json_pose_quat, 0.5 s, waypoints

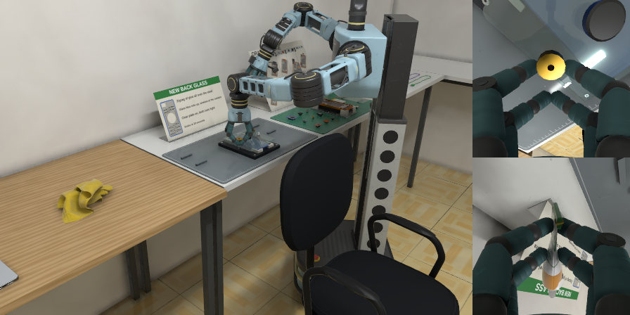R 466 -137 152, 44 16 -88, -40 92 -4, 0, tips 19 -4 129, 19 9 129, -19 13 129, -19 -11 130. L 464 251 52, 0 0 -100, -99 -15 0, 22, tips 19 19 131, 19 -20 131, -19 -7 127, -19 7 127. Base. Camera 301 1733 685, 11 -90 -43, -99 -12 0
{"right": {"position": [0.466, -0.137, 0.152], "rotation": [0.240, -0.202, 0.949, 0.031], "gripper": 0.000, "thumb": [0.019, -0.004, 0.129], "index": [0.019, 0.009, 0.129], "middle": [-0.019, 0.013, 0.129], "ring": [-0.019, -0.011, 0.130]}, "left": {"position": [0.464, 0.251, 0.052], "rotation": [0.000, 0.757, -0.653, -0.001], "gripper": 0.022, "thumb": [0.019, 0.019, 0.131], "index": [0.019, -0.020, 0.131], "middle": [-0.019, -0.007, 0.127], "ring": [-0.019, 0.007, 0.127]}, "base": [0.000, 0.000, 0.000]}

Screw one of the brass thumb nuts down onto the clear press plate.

{"right": {"position": [0.466, -0.138, 0.152], "rotation": [0.238, -0.203, 0.949, 0.031], "thumb": [0.019, 0.006, 0.123], "index": [0.020, -0.006, 0.122], "middle": [-0.018, -0.006, 0.120], "ring": [-0.018, 0.007, 0.121]}, "left": {"position": [0.477, 0.248, 0.053], "rotation": [0.001, 0.482, -0.876, -0.001], "gripper": 0.025, "thumb": [0.019, 0.021, 0.131], "index": [0.019, -0.023, 0.131], "middle": [-0.019, -0.009, 0.128], "ring": [-0.019, 0.009, 0.128]}}
